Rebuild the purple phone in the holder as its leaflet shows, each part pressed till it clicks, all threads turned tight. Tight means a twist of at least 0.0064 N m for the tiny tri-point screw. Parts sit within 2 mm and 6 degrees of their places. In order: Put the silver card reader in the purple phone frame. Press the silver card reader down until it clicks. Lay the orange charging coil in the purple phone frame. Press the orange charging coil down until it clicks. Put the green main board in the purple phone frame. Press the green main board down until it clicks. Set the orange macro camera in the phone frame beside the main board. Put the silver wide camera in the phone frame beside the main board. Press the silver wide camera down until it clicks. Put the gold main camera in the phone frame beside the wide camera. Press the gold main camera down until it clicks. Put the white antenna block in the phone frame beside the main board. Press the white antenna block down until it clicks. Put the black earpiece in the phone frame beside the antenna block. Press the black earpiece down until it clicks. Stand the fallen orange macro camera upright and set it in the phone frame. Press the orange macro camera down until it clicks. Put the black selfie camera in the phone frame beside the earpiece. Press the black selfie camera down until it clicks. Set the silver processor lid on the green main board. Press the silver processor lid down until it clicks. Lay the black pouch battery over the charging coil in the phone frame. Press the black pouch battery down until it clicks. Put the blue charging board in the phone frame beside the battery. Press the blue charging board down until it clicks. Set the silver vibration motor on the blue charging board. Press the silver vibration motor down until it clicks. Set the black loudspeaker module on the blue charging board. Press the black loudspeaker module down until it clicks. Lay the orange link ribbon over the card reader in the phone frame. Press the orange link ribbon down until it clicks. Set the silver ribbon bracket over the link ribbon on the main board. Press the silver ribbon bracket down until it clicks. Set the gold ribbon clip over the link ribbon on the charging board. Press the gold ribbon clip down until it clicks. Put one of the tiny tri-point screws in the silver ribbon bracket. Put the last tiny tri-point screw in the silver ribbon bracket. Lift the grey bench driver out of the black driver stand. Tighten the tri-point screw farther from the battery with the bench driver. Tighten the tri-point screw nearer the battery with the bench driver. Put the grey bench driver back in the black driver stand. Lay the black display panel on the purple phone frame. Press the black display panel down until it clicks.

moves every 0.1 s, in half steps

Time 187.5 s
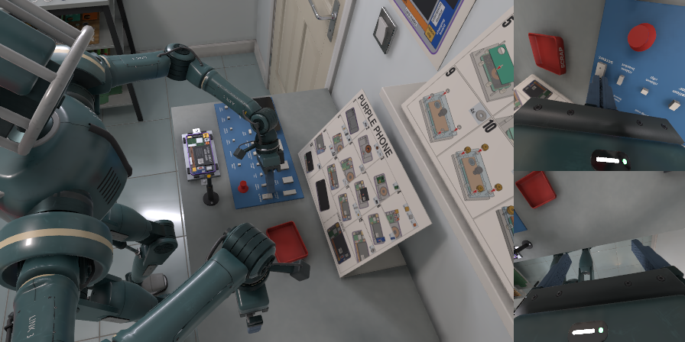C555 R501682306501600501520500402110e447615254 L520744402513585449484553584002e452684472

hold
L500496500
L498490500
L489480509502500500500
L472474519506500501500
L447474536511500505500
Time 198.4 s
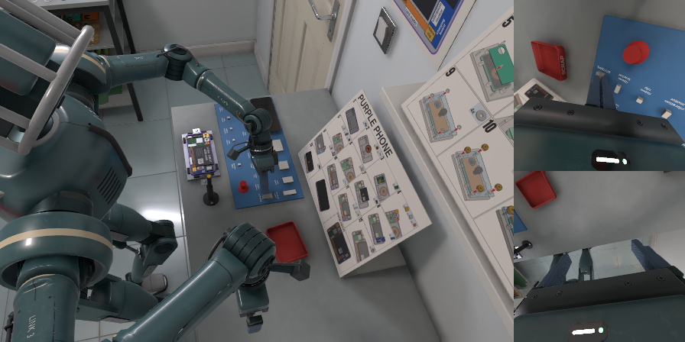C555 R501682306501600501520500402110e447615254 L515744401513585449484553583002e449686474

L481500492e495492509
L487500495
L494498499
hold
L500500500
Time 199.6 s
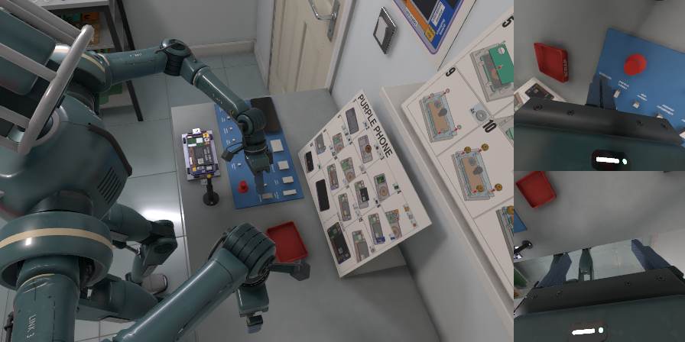C555 R501682306501600501520500402110e447615254 L512741400516586452476550583005e448683476

L505498508517448508504
L507500507517438510500
L505502508518436514504
L505502508518434516500
L503504508516432518500
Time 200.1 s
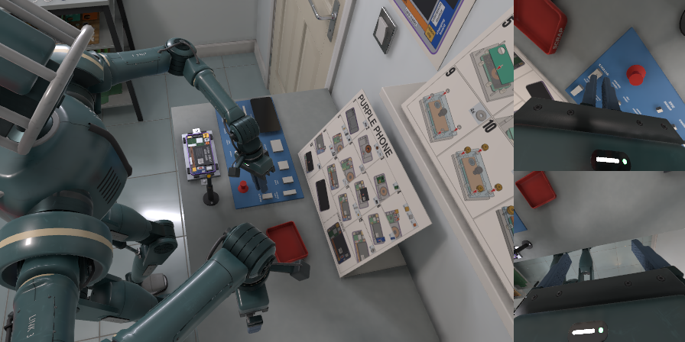C555 R501682306501600501520500402110e447615254 L513741402525595479430532563011e454680472

L505504508512432519500
L505502508510434521504
L505502508506434523500
L505504508504434522500
L503506506504440520500
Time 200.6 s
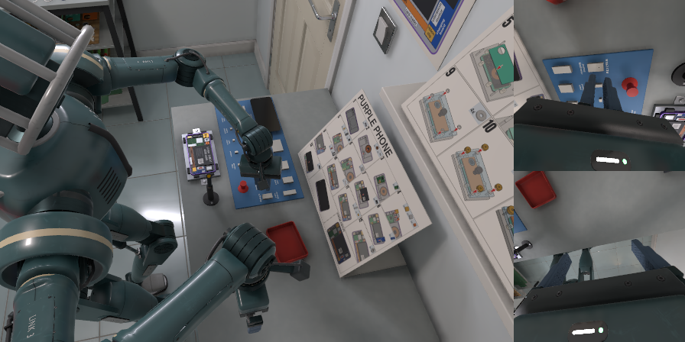C555 R501682306501600501520500402110e447615254 L515742404511599500401511509015e461681462

L502506504502448518500
L502510504501464512500
L500514502501482506500
L500512500500494502500
L500508500
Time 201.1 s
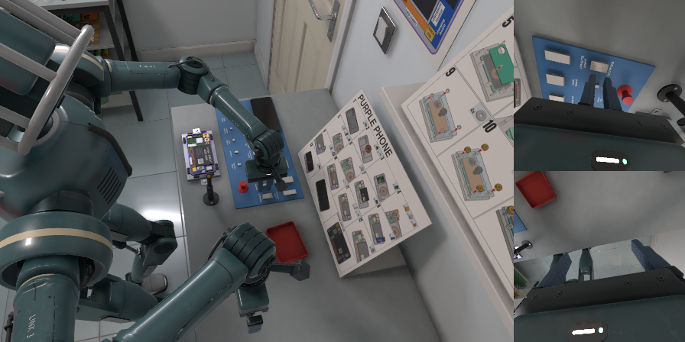C555 R501682306501600501520500402110e447615254 L515744405501600503402501480015e462683457

hold
L500502502
hold
hold
hold
L496502498
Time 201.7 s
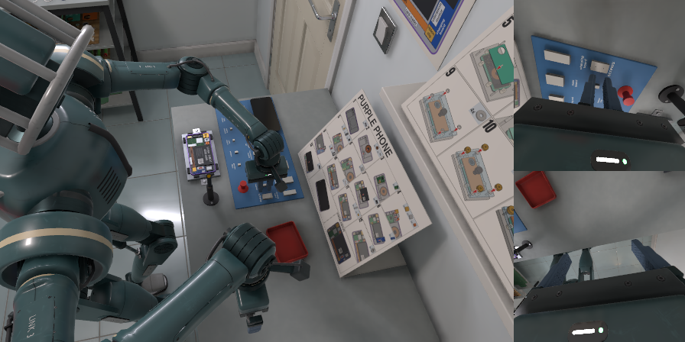C555 R501682306501600501520500402110e447615254 L515745405501600503402501480015e462683457

L489504495e499496506
L487506495498500500500
L489504495
L494506497
L498506498
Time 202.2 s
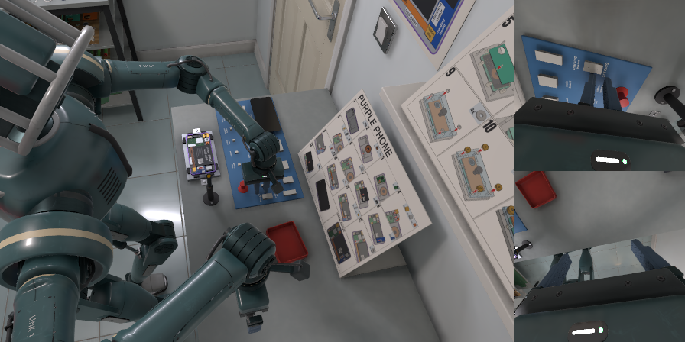C555 R501682306501600501520500402110e447615254 L512746404501600502402501480015e462683458

hold
hold
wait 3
L502502498
L502502496
hold
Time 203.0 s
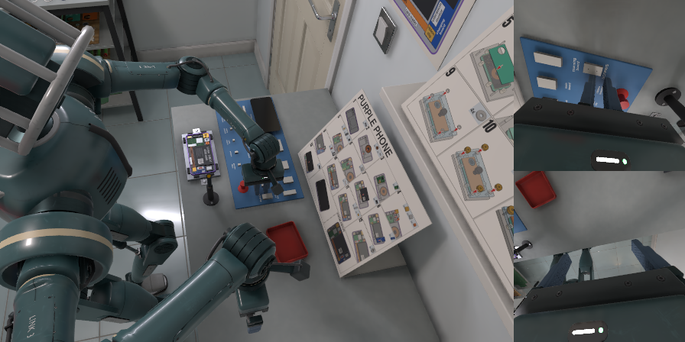C555 R501682306501600501520500402110e447615254 L513747403501600502402501480015e462683458

hold
hold
L500502500
hold
L500504500
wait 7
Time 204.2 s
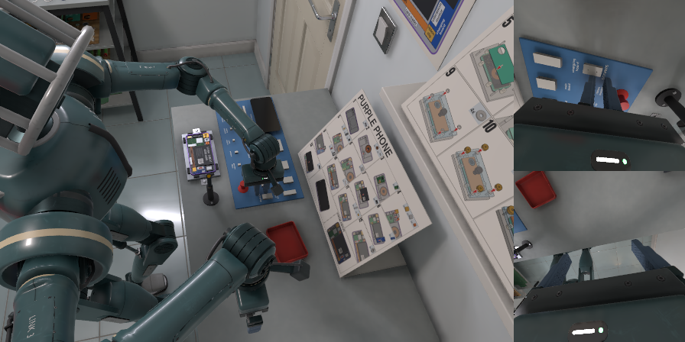C555 R500682306501600501520500402110e447615254 L513747403501600502402501480015e462684458

L498502502
L498502504
hold
L500500504
L500498502
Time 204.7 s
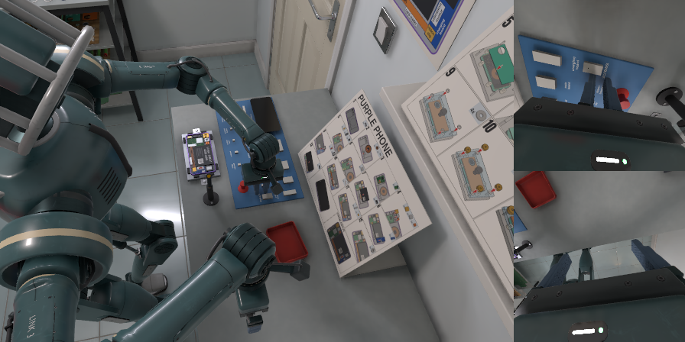C555 R501682306501600501520500402110e447615254 L512747404501600502402501480015e462684458

L500494502
L500492502
L509492505
L517494506
L513496505
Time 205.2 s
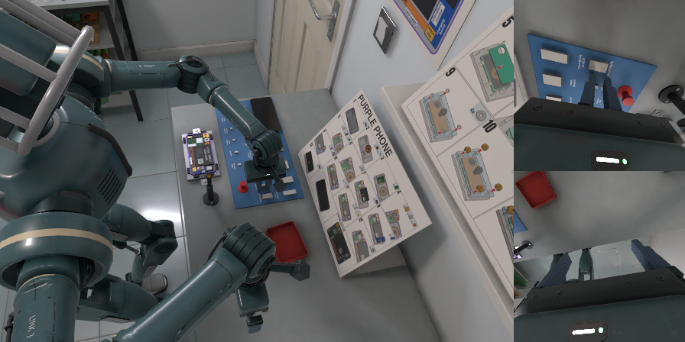C555 R501682306501600501520500402110e447615254 L515746405501600502402501480015e462683458

hold
L500500500
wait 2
L500502498
L499504494498500500500
L499506492
L499508494498500500500
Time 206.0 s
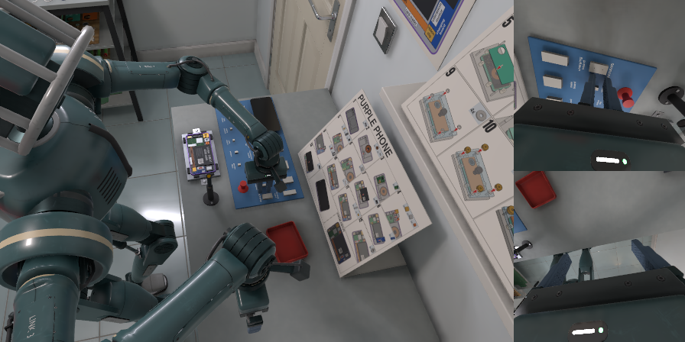C555 R501682306501600501520500402110e447615254 L515746404501600501402501480015e462683457

L500508498
L500508500
L500508500
L500506500
hold
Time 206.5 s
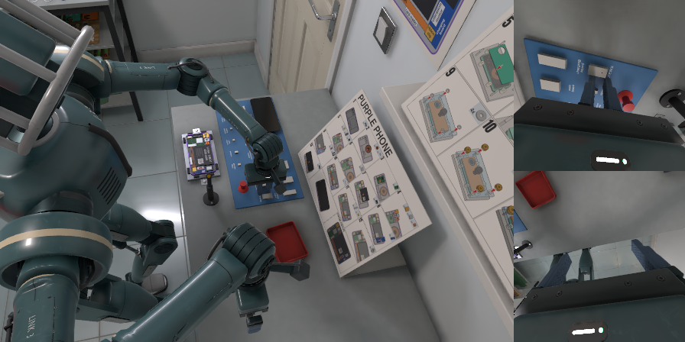C555 R500682306501600501520500402110e447615254 L515748404501600500402501480015e462684457

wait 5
L500500500
L494500499
L488500497
L481500496
L475500495
L475502495
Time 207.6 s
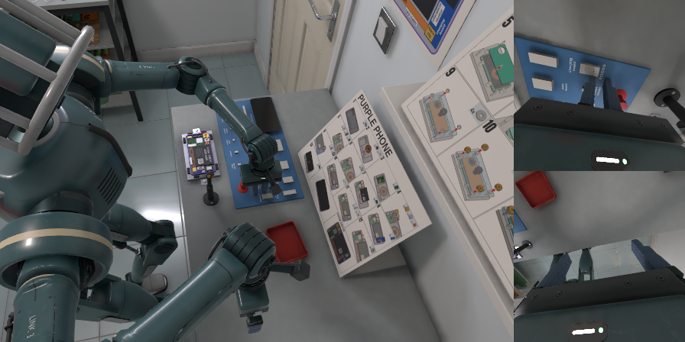C555 R501682306501600501520500402110e447615254 L511748403501600500402501480015e461684459

L476502497
L477502496
L481502496
hold
hold
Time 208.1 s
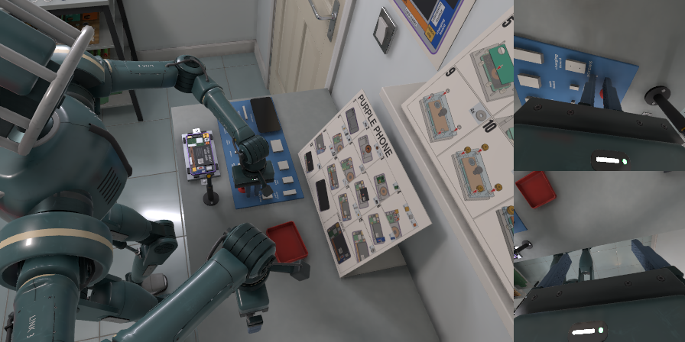C555 R501682306501600501520500402110e447615254 L506748402501600500402501480015e460685461

L500498500
L502494500
L506490501
L506488501
L506488501
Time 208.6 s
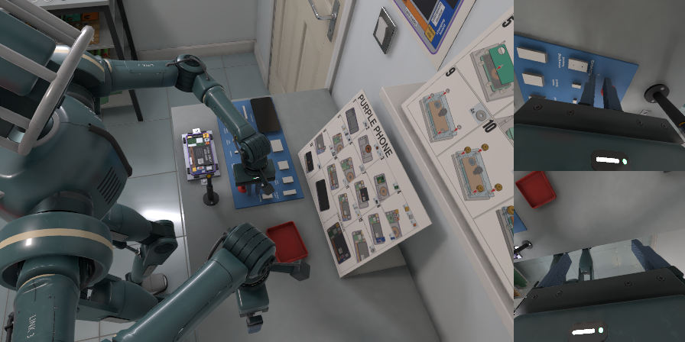C555 R501682306501600501520500402110e447615254 L507746402501600500402501480015e460684461

L506490499
L504494500
hold
hold
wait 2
L500500500500512500500
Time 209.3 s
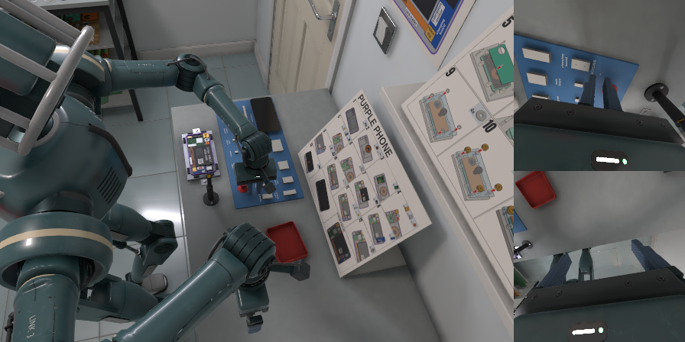C555 R501682306501600501520500402110e447615254 L507745402501600500402501480015e460683461

L500500500500526500500
L500498498500544500500
L502496496498560500500
L501496494498570500500
L501498494500572500500
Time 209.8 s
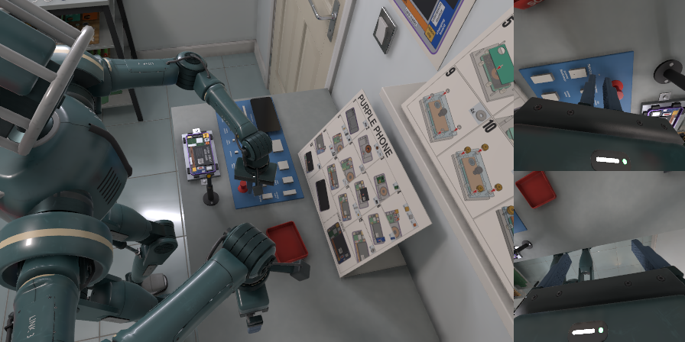C555 R501682306501600501520500402110e447615254 L508744401501600499403501526015e461682461

L502500496500572500500
L502500496500574500500
L500502496500572500500
L500504496500572500500
L502504498500570500500
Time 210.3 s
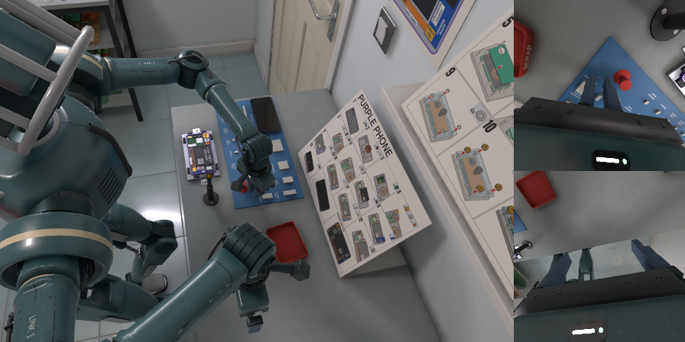C555 R501682306501600501520500402110e447615254 L508745400501600500442501582015e462680460

L502504498500566500500
L500504498500552500500
L500502498502534500500
L500500500500516500500
L500500500500504500500
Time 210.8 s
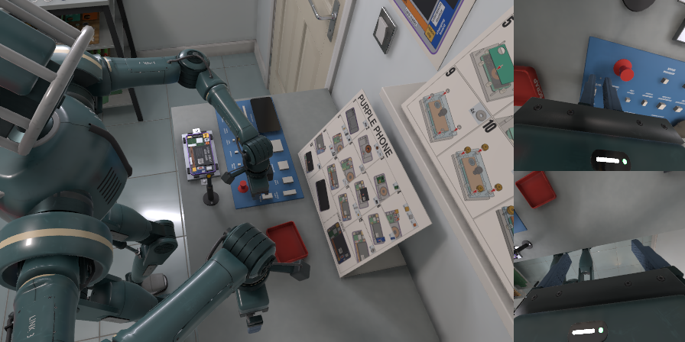C555 R501682306501600501520500402110e447615254 L508745400501600500480500598015e463678459

hold
hold
hold
L500506500
L500510500
L498512498
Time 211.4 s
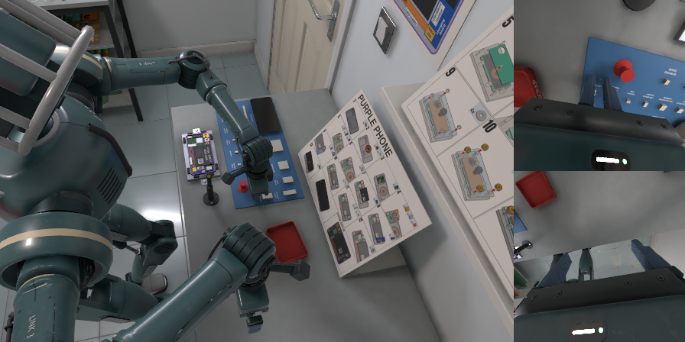C555 R501682306501600501520500402110e447615254 L508746400501600500480500598015e463679459

L498512498
L500510500
L502506500
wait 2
L500506502
hold
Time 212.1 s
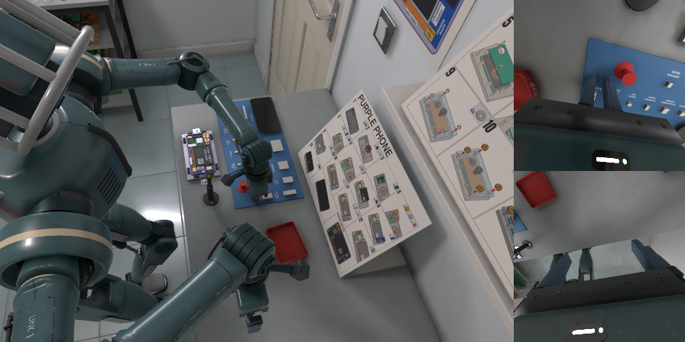C555 R500682306501600501520500402110e447615254 L508748400501600500480500598015e463680459

hold
L502504500
L502502500
L503502492
L504502483
L505502473
L507502469
L507502471
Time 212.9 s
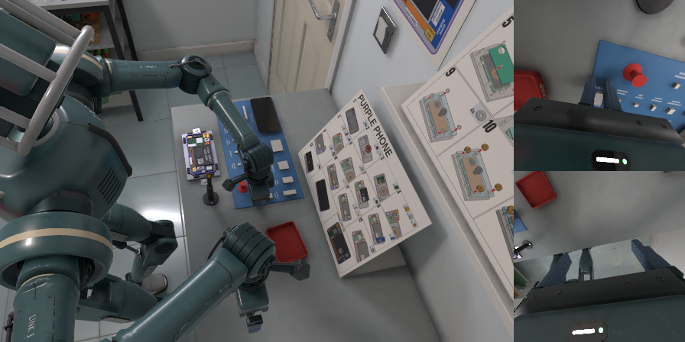C555 R500682306501600501520500402110e447615254 L509748395501600500480500598015e465680454

L506502477
L503502486
hold
L500498502
L501494506
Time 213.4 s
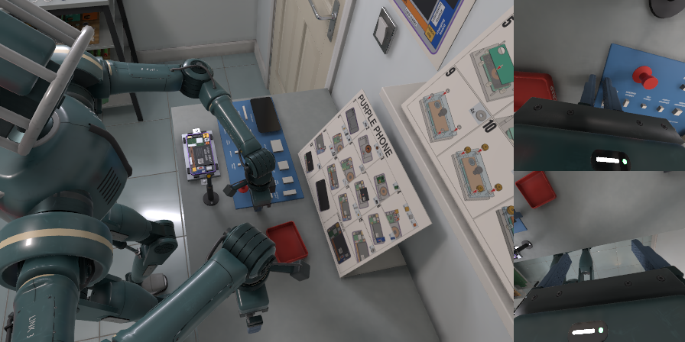C555 R501682306501600501520500402110e447615254 L509748392500600500480500598015e466680452

L501490506
L498488504
L498488504
L499490506
hold
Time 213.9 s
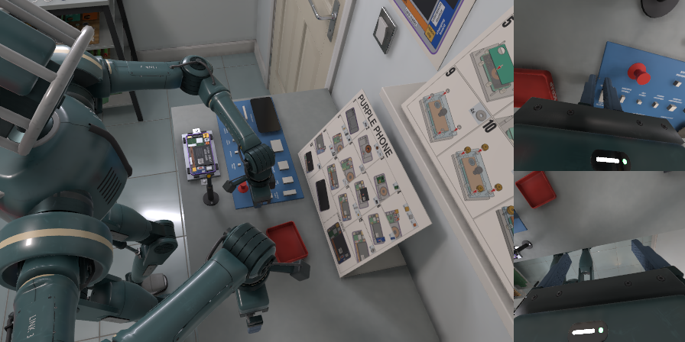C555 R501682306501600501520500402110e447615254 L509745393501600500480500598015e465679454

hold
hold
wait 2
L502500498504500500500
L502502498508500501503
L504502500514500503500
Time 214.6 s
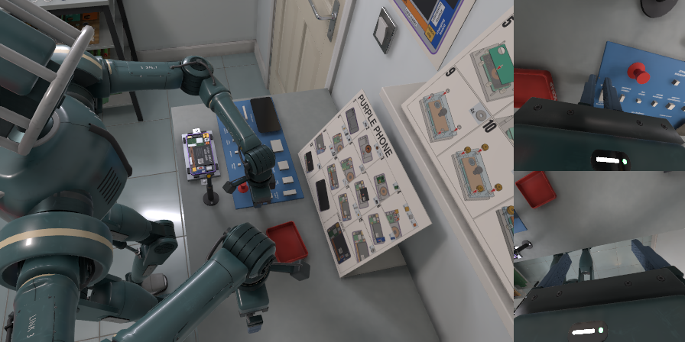C555 R501682306501600501520500402110e447615254 L509745393500600503480497598018e466679452

L506502499521500504500
L506502497523500506500
L506502495521500506500
L504502498517500504500
L502502500510500501503
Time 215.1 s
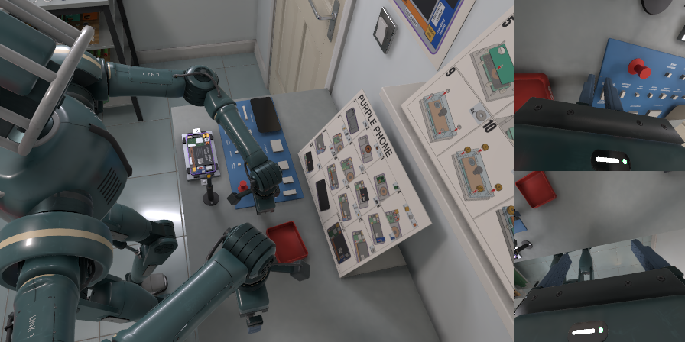C555 R501682306501600501520500402110e447615254 L511746392496598521481478596018e470677441

hold
hold
hold
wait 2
L500500500500500502479
hold
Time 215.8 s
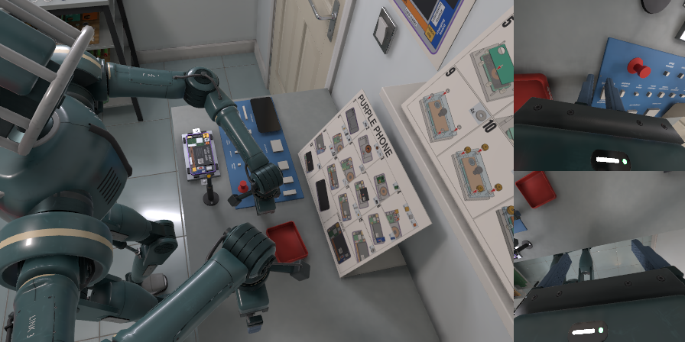C555 R501682306501600501520500402110e447615254 L511746392495597523481476595017e470677440

hold
hold
hold
hold
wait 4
L500502500500502498511
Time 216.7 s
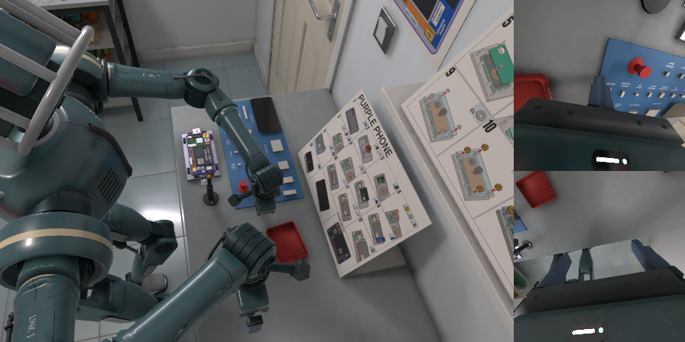C555 R501682306501600501520500402110e447615254 L511746392495597523481476595000e470677439

L500506502
L500508504500500498500
L500510502500500496500
L498510500
L498508500
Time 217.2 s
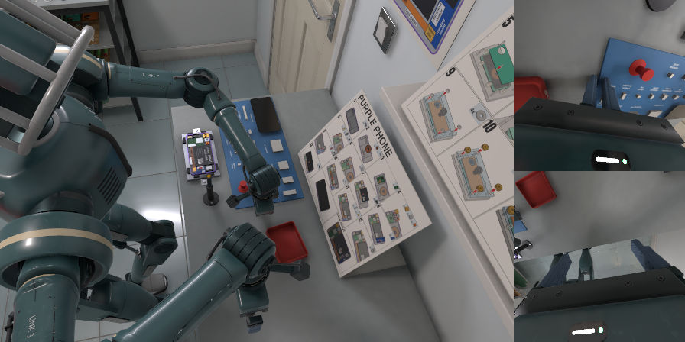C555 R501682306501600501520500402110e447615254 L510748393498597523481477595011e470678440

L500506502
hold
L500506500
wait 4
L502504500
L502504498
L502502496
hold
L502500496
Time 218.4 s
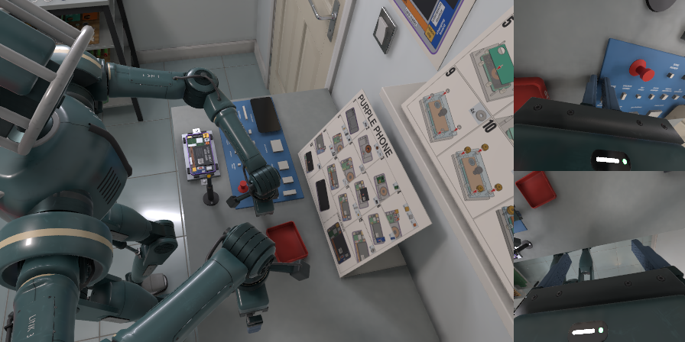C555 R500682306501600501520500402110e447615254 L510748393498597523481477595011e470678440

L502498498
L500500500
L500500502
hold
L500500500500500500495
